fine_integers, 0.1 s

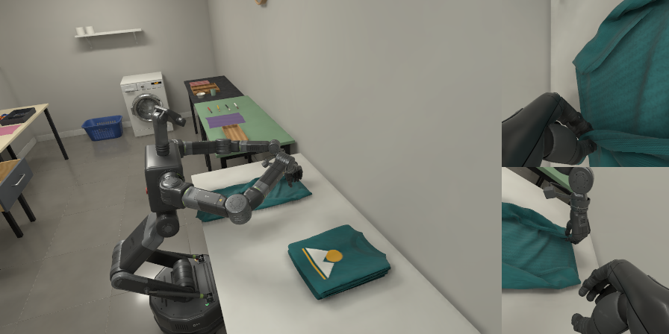R 614 -217 990, 14 0 -99, 57 82 8, 26, tips 15 26 124, 21 67 125, 4 68 125, -13 68 122, -28 70 109. L 732 61 842, 26 28 -92, -45 88 14, 0, tips 15 -37 125, 22 -50 126, 4 -51 126, -12 -47 122, -28 -49 109. Base. Camera 102 -1376 1817, 22 84 -50, 95 -30 -7
61369,-21721,99010,8998,28723,638,2630,1507,2631,12426,2090,6727,12537,373,6796,12525,-1252,6794,12166,-2775,6978,10934,73178,6140,84155,-6151,27291,3184,0,1475,-3655,12544,2202,-5050,12575,438,-5093,12619,-1225,-4669,12206,-2793,-4937,10942,0,0,0

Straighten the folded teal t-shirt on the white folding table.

61364,-21705,99018,8996,28729,622,2649,1504,2642,12426,2096,6771,12546,367,6786,12519,-1254,6799,12163,-2736,7034,10869,73246,5914,83819,-6141,27275,3175,0,1654,-5917,11703,1982,-3761,12104,474,-4397,12287,-1223,-4713,12202,-2783,-5006,10941,-2,-4,0
